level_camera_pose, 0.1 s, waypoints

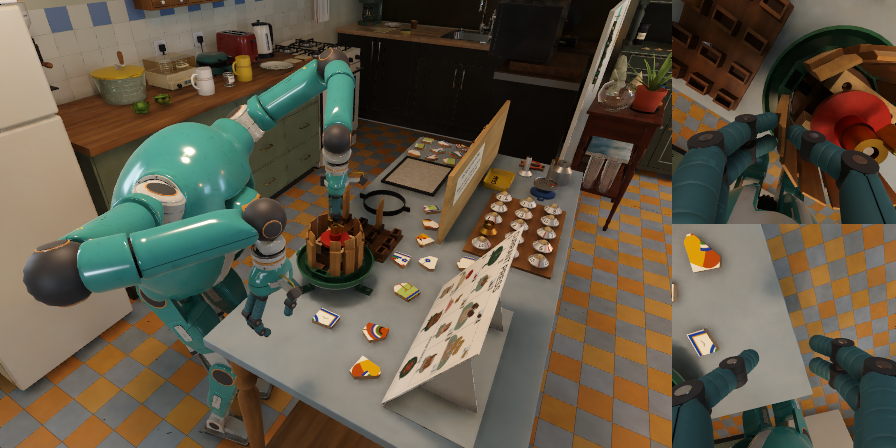R -113 619 571, 0 100 0, -71 0 -71, 45, tips 0 -32 145, 12 31 147, -12 31 147. L 6 636 969, 0 100 7, 1 7 -100, 8, tips 0 11 145, 12 -13 146, -12 -14 146. Base. Camera 803, 1 57 82, 100 -1 0
R472655393500600500429500429045t500500500i500500500m500500500 L502659492500600507501507400008t500500500i500500500m500500500 B500500500

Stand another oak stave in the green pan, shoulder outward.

R472655393499600499429499429046t500501500 L504646495500600507501507400019t500507500i500495500m500496500
